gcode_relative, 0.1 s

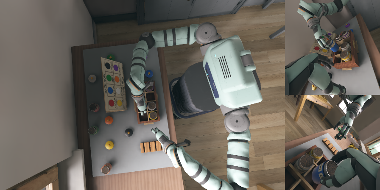R 524 27 150, 0 0 -100, 9 100 0, 43, tips 14 11 104, 18 66 105, 3 66 105. L 474 201 164, 0 0 -100, -50 86 0, 59, tips 12 -3 104, 18 -75 105, 3 -75 105. Base. Camera 541 98 1105, -4 -14 -99, -96 27 0

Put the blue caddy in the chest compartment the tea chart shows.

T1 G91 G1 X0.0 Y0.1 Z-6.6 A0.0 B0.0 C0.0 S28.3
T2 G91 G1 X0.0 Y0.0 Z0.0 A0.0 B0.0 C0.0 S59.9
